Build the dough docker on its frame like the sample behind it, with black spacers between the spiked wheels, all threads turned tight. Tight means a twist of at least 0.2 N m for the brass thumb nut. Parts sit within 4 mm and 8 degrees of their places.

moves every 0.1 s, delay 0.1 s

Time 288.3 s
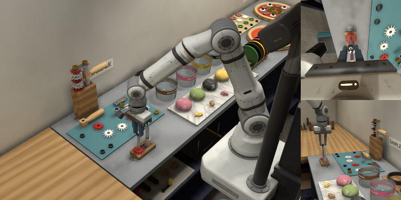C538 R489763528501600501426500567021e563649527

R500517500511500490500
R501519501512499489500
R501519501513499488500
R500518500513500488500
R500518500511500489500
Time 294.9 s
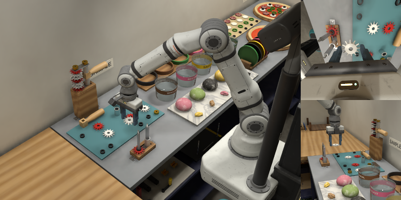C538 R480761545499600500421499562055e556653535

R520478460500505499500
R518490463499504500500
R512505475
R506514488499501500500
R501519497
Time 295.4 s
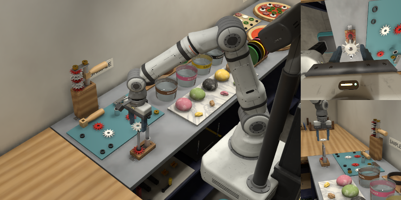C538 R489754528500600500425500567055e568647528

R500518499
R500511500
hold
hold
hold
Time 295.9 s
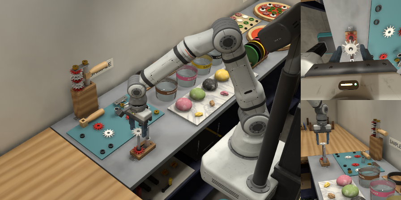C538 R489761527500600500426500567055e565648528

R500501500
R500502500
R501504500
R500506500
hold
R500502500
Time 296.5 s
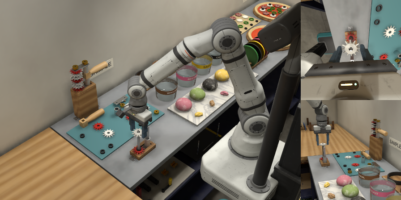C538 R489762527500600500426500567055e564648528

hold
hold
R500504500504500497500
R500510500507500494500
R500516500511500490500
R500520501513500487500
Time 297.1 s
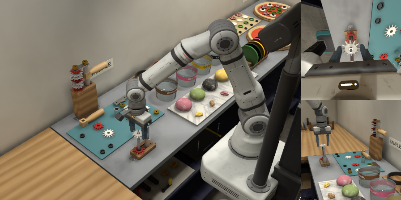C538 R489764527502600503426500567056e561650527

R501522501515500486500
R501522500515500487500
R501521500512500490500
R501520500508500493500
R500521501504500496500
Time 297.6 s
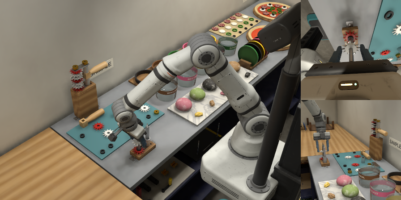C538 R489775527524593528426500567056e545660520

R500521500501500498510
R500514500
hold
hold
hold
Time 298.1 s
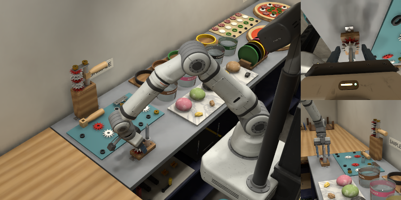C538 R489783528528591531426500567066e539665519

hold
R500489500
R500477500
R500461500
R501452500
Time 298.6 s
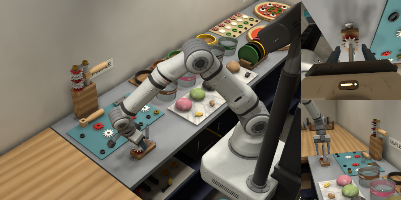C538 R489777528528591531426500567066e541663519

R499447500
R496449501500500500465
R481465506
R466485510500500500500
R459512513496500503500
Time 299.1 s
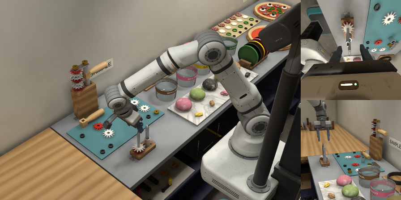C538 R485754529527591530426500567050e550656521

R461529512492500508500
R467536511488500512500
R469537509487500513500
R470537509487500513500
R473535509487500513500
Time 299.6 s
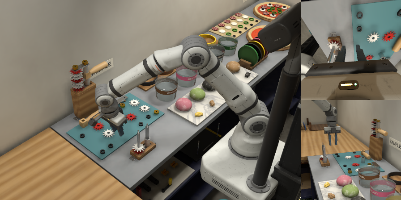C538 R468767534515597517426500567031e539664526

R479528507489500511500
R485520505492500508500
R492511502
hold
hold
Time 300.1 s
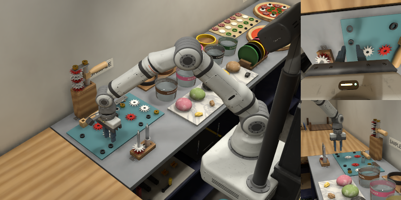C538 R458780537501600501426500567031e534669532

hold
hold
R500508500
R500517500
R500524500499500500500
R499524500
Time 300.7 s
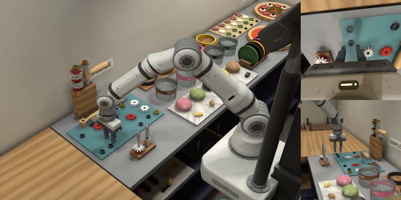C538 R458783537500600501426500567031e533670532

R500518500
R500511500
R500505500
hold
hold
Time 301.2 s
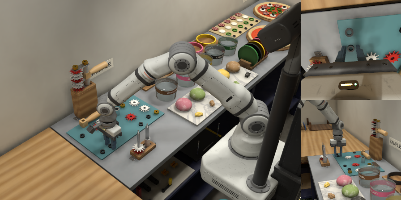C538 R458791537500600500426500567031e530674532

R500499500500500500488
hold
hold
hold
R501500500
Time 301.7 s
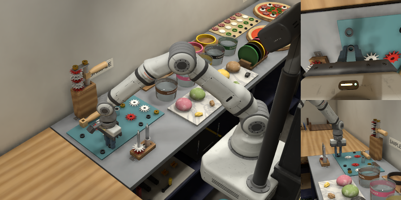C538 R457791537500600500426500567022e530674532

hold
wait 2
R501488499
R504474499
R513459496
R523453493
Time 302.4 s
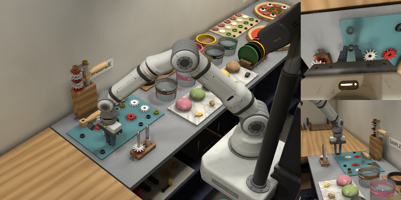C538 R458786536500600500426500567021e532671532

R530450490
R533451489
R536453488
R537457488
R540468488
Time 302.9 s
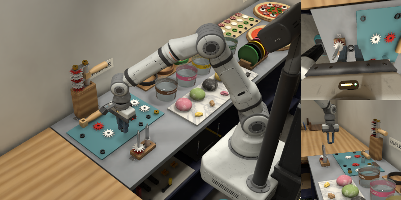C538 R473762532500600500426500567021e552655530

R539482488
R528500491
R515512495
R505520498
R501519500
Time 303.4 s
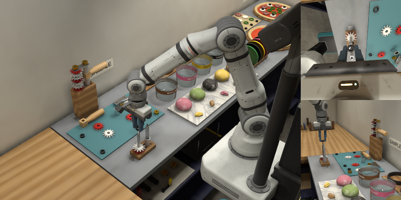C538 R489756527500600500426500567021e567647528

R500512500
hold
hold
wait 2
R500501500
R500504500
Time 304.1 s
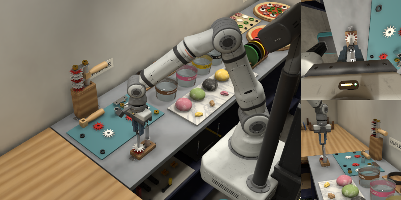C538 R489761527500600500426500567021e564648528

R500506500
R500505500
hold
hold
hold
R500504500503500498500
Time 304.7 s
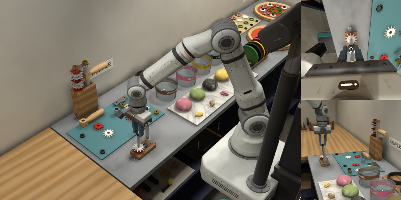C538 R489763527500600500426500567021e563649528

R500508501505500496500
R500514500508500493500
R500518500511500491500
R501521500512500489500
R500521500512500489500
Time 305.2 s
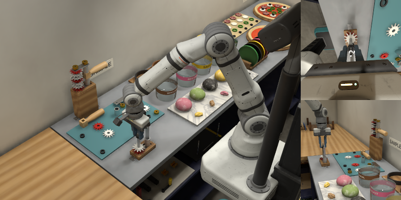C538 R489768527509599510426500567022e557652525

R500520501511500490500
R500518500509499492500
R501517500
R501516500501500498510
R501511500
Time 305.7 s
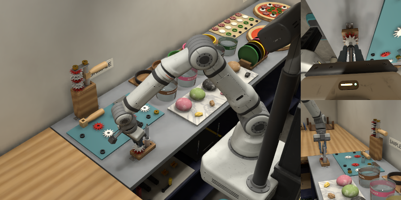C538 R489778527523593527425500566022e544661520

hold
R500500500
hold
hold
hold
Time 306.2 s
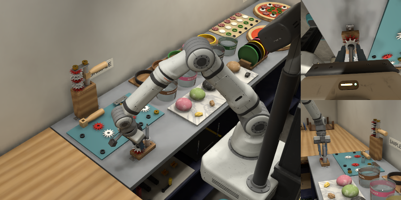C538 R489780527524593527425500566032e542662520

R500488500
R500474500
R500457500
R499448501500500501532
R495447505499502501500
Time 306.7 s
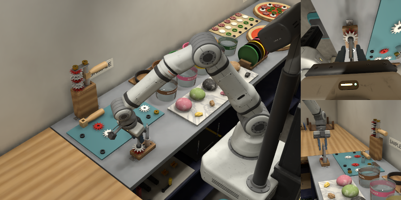C538 R489768527524593526425500566032e547658521

R489454510498505502500
R479476517496509504500
R472499523494513506500
R466519528493515507500
R463529530494514508500
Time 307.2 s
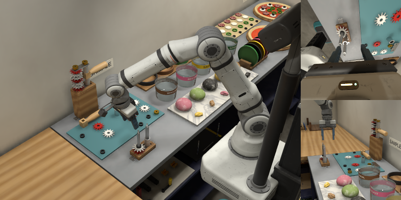C538 R480755535520597517436500577064e551655526

R463534530495514509500
R464536530495515510500
R464536531495516510500
R465535529496515510500
R471529524497512509500
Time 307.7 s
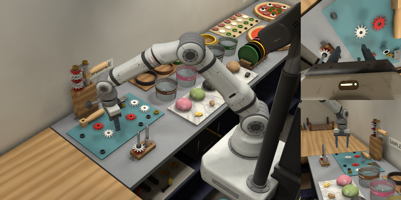C538 R461772550508600503458500591064e537666536

R479521517498509507500
R489511509499505504500
R496504502500502502500
hold
hold
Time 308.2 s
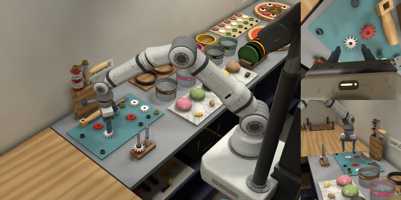C538 R453780556500600500468500595064e531673542

hold
hold
R501508500
R501517500
R501524500
R501524500
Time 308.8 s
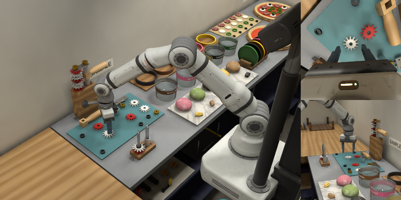C538 R453783556500600500468500595064e530674542

R501519500
R500512500
R500505500
hold
hold
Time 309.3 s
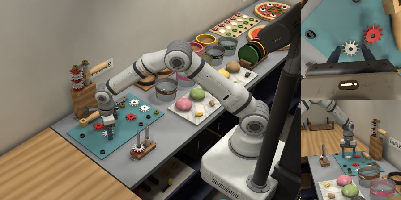C538 R453791556500600500468500595064e528678542

R500500500500500500488
hold
hold
hold
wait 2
R502488498
